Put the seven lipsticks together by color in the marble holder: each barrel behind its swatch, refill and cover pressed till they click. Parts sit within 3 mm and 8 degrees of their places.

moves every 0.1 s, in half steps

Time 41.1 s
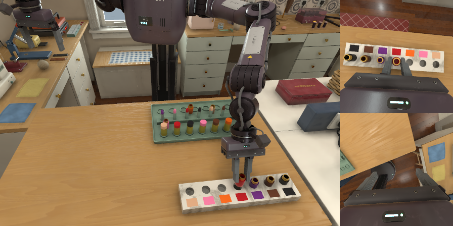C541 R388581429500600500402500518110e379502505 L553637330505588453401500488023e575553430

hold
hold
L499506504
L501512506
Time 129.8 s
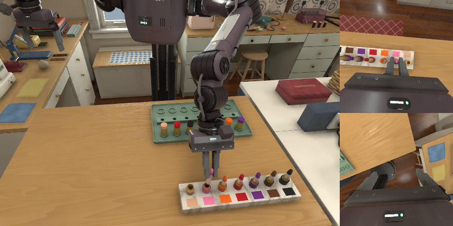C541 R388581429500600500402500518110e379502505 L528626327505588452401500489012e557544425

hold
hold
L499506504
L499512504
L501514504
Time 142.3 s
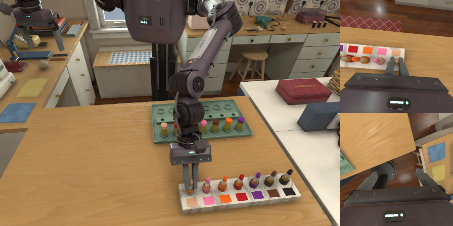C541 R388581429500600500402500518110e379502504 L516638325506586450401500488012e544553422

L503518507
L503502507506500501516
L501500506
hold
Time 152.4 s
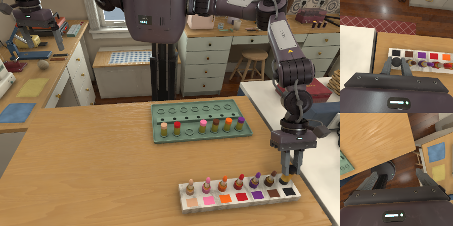C541 R387581430501600500402501518110e379501504 L590634334507587451401501488024e588552439

hold
hold
L501518504e493498495
L501502504506500503514
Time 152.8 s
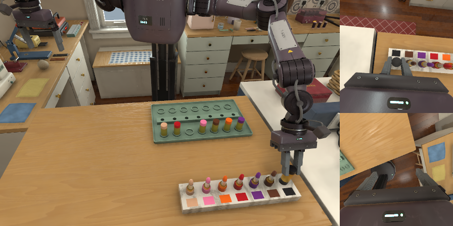C541 R388582429500600500402500518110e379502504 L590634334506587451401501488024e587552439

L499498504504500503500
hold
hold
hold
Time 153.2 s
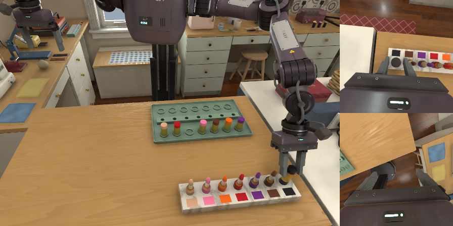C541 R388581429500600500402500518110e379502505 L590634334506588452401500488038e588551439

hold
L499494504
L500476502
L497454506
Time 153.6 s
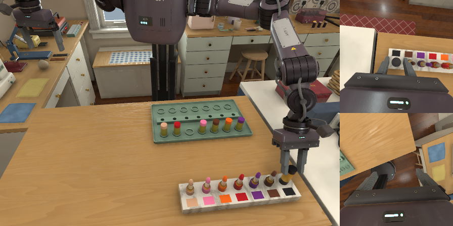C541 R388581429500600500402500518110e379501505 L590630334506588452401500488038e588550440

L484442521
L472444541
L459470563
L448502577
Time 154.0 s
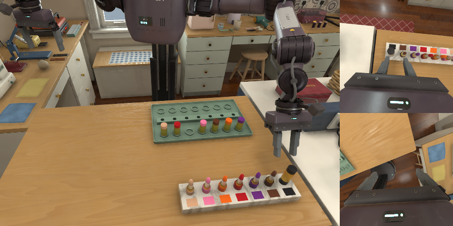C541 R388581429500600500402500518110e379501505 L583622344506588452401500488038e595546447

L443518583
L441520582502500500503
L441518582
L441518584e517506526
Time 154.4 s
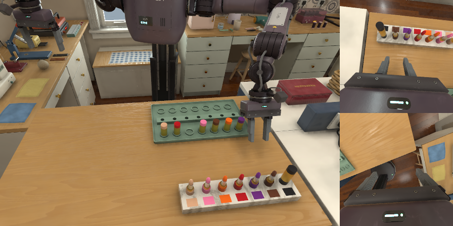C541 R388581429500600500402500518110e379501505 L570627362506588453401500488040e603548457

L441518584e515506525
L443518585e511506518
L443518585
L441518582
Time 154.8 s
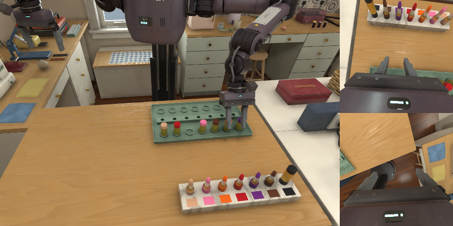C541 R388581429500600500402500518110e379502504 L558631380506588452401500488041e606550462

L444518579
L449516574
L460512559
L472508539
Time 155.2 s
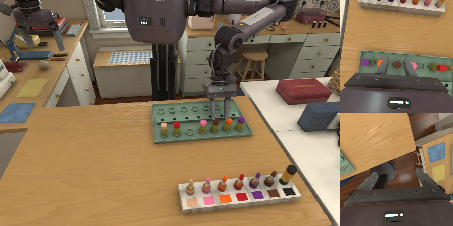C541 R388581429500600500402500518110e379502504 L547634394506588452401500488041e606551462

L488504522
hold
L500498502
hold
L500502502
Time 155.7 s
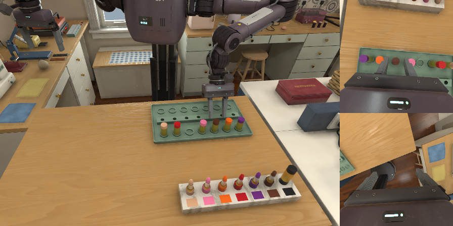C541 R388581429500600500402500518110e379502504 L546634396506588453401500488041e606551462

L500520502
L500540502
L502544500
L502538502
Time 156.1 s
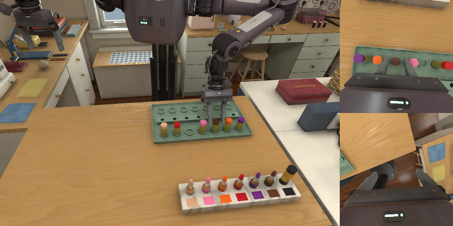C541 R388581429500600500402500518110e379502504 L546641395506588453401500488041e605553460

L502522502498500500500
hold
hold
L497498504500500500460
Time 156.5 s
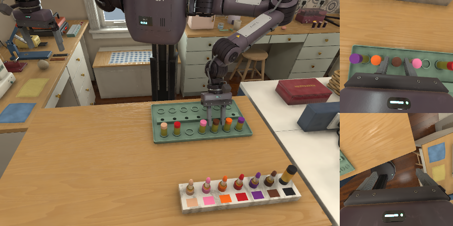C541 R388581429500600500402500518110e379502504 L547644396506588452401500488041e605553460

L498498502500500500460
L500498502500500500460
hold
hold
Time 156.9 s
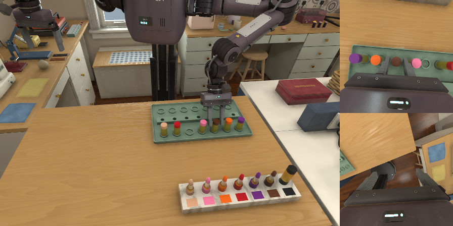C541 R388581429500600500402500518110e379502504 L546644396506588452401500488029e605553460

L500498502500500500471
hold
hold
L502496500
L503478496
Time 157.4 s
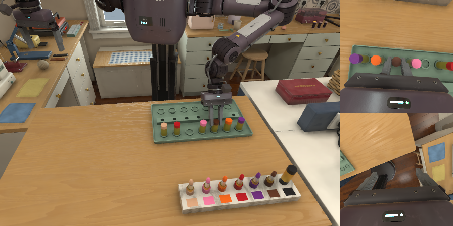C541 R388581429500600500402500518110e379502504 L547644395506588453401500488024e605553460

L507458487
L520452459
L535456434
L542460419
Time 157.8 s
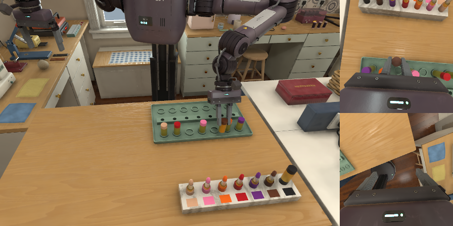C541 R388581429500600500402500518110e379502504 L552634384506588453401500488024e605552461

L542462412
L542464412
L543464415
L543464415
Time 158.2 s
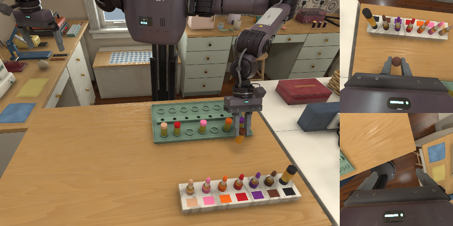C541 R388581429500600500402500518110e379502504 L562627364506588453401500488024e602549456

L543464415
L544466413e464480456
L544466413e458482453
L541468414e451484450
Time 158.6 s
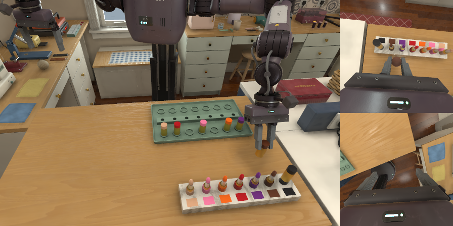C541 R388581429500600500402500518110e379501505 L572620345505588453401500488024e595546448

L540476422
L530486441498500500500
L519500463
L511506486
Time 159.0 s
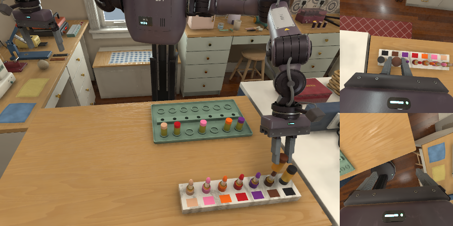C541 R388581429500600500402500518110e379502505 L577618332505588453401500488024e586545439

L504504499
L499502504
hold
hold
hold
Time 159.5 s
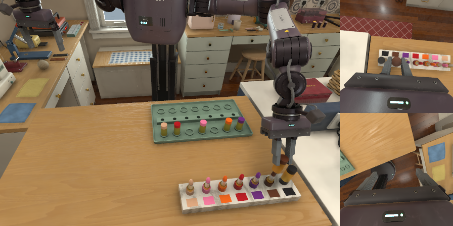C541 R388581429500600500402500518110e379502505 L578619332506588452401500488024e586545439

L498514508488500498500
L499530514480500498500
L502538513484500499500
L501538506
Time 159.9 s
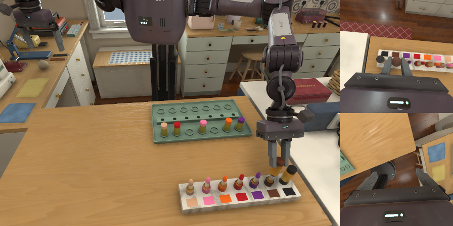C541 R388581429500600500402500518110e379502505 L578625334507583444401500488024e592549444

L497534504
L497526504
L497518504
L499512504
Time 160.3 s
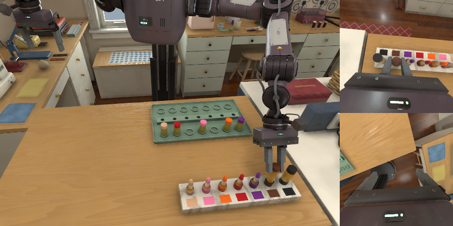C541 R388582428500600500402500518110e379502505 L577631334507582444401500488024e592551443

L504504503
L504504501
L498506498
L493504496
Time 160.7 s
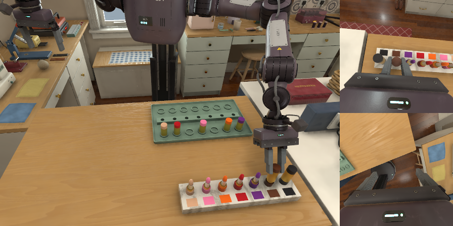C541 R388581429500600500402500518110e379502505 L578632334507582444401500488024e591552442

L496500497
L504496499502500500500
L504498499508500502500
L500502500514500503500
